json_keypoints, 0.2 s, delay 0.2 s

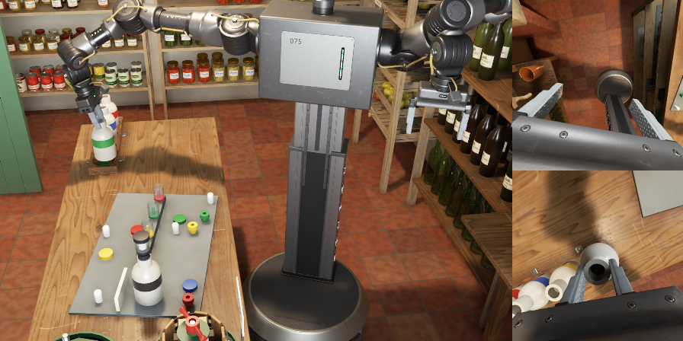R 107 -773 199, -3 25 -97, 99 15 0, 37. L 430 342 504, 0 0 -100, 0 -100 0, 110. Base. Camera 1708 202 1187, -81 -20 -55, -24 97 1
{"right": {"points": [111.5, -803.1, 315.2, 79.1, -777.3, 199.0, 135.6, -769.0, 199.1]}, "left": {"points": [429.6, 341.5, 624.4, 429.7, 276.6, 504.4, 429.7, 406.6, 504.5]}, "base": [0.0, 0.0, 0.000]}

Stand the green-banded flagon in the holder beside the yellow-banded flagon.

{"right": {"points": [105.0, -820.0, 308.2, 78.7, -793.6, 192.0, 122.8, -787.1, 192.1]}, "left": {"points": [429.7, 343.5, 623.8, 429.8, 278.5, 503.8, 429.8, 408.5, 503.8]}, "base": [0.1, 0.0, 0.000]}
